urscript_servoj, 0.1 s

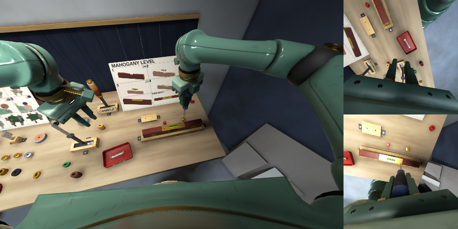R joints 92 26 -89 101 125 -112 -102, 434 -83 268, 0 -2 -100, 56 -83 2, 29. L joints 111 66 -106 131 126 -102 -19, 343 270 291, 2 -1 -100, -91 42 -2, 21. Torso joints 440. Base. Head -4 54. Camera 108 -3 627, 58 -4 -81, -6 -100 0
servoj([1.5995, 0.4519, -1.5543, 1.7693, 2.1781, -1.9501, -1.7875]) # right
rq_move(187) # right
servoj([1.9387, 1.1599, -1.8553, 2.2930, 2.2068, -1.7759, -0.3351]) # left
rq_move(207) # left
set_torso([0.440])
set_base([0.000, 0.000, 0.0000])
set_head([-0.0631, 0.9497])

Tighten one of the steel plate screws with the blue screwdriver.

servoj([1.5397, 0.4492, -1.5617, 1.7628, 2.0921, -1.9069, -1.8694]) # right
rq_move(255) # right
servoj([1.9894, 1.2531, -1.9159, 2.2908, 2.2218, -1.8128, -0.0128]) # left
set_torso([0.442])
set_base([0.000, 0.000, 0.0002])
set_head([-0.0644, 0.9492])
